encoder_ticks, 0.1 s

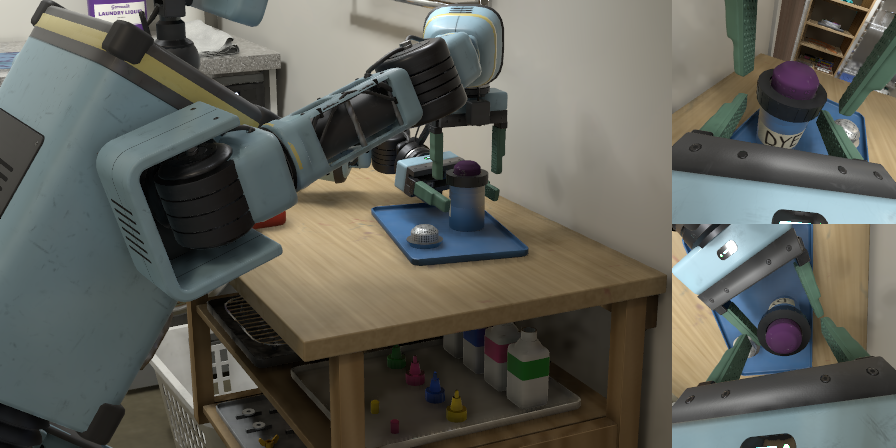R joints 142 -3 -103 46 -68 92 149, 634 -1 100, -1 0 -100, 98 -21 -1, 90. L joints 107 29 -77 75 -34 44 -78, 633 -4 52, 7 -98 -21, -100 -7 0, 90. Torso joints 267. Base. Camera -386 -1380 543, 47 83 -30, 87 -50 -2
3663,2017,873,2572,1273,3094,3746,90,3261,2382,1174,2898,1666,2544,1158,90,267,0,0,2048

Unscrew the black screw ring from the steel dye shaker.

3652,2022,869,2585,1267,3080,3750,90,3261,2383,1174,2899,1667,2544,1158,90,267,0,0,2048
